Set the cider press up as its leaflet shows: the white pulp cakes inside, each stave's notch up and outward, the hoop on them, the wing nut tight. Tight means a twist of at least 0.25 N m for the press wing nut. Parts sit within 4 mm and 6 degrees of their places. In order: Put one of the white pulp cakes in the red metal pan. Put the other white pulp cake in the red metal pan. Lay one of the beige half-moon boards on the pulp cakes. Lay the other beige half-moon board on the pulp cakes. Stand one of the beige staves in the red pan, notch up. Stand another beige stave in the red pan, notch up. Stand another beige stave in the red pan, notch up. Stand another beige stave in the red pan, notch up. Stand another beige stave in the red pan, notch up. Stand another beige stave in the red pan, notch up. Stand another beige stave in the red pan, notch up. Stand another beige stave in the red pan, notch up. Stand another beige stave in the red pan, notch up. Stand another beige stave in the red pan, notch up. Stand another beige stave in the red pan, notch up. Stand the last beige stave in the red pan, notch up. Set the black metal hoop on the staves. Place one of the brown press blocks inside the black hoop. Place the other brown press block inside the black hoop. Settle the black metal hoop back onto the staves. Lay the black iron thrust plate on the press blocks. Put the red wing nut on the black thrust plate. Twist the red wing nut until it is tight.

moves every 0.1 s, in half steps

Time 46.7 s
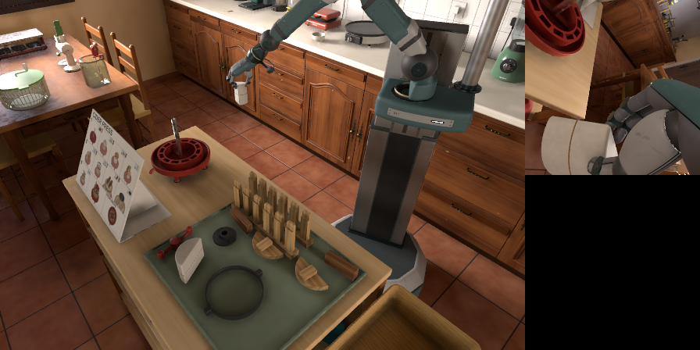C539 R475660591493591541401500483029t516525624i522568625m504569625e574557559

B536503570
B532502563
B528502554
B523502544
R502498502 B517501531
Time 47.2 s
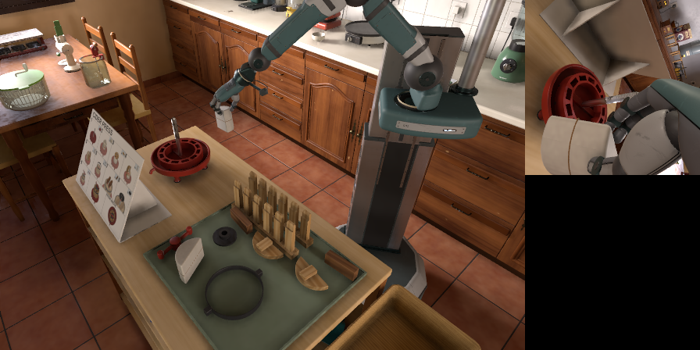C539 R465659542485591538407500463029t516525624i522568625m504569625e568557529

R501498504 B510501516
R501498508
hold
hold
hold
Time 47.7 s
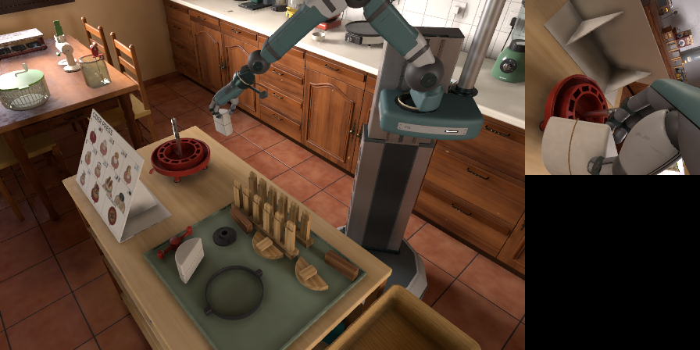C539 R464660538484591538408500461029t516525624i522568625m504569625e568557525

R484506499504496503500
R463514502509492506500
R437528504515486508500
R412538504519482511500
R400544505522480514500
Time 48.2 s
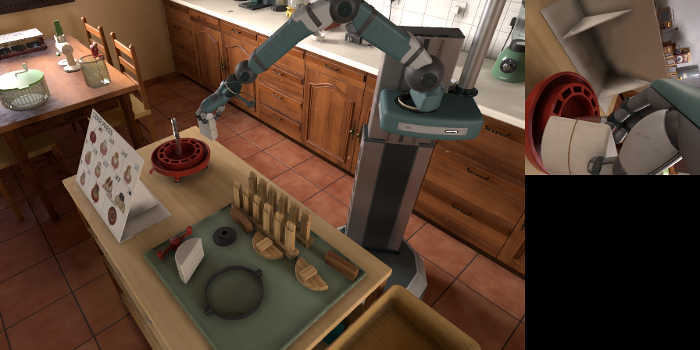C539 R448666539474585546413500451029t516525624i522568625m504569625e559567525

R400548505522480516500
R417548503518484515500
R441544501512490512500
R468532497507494507500
R488518496503496505500
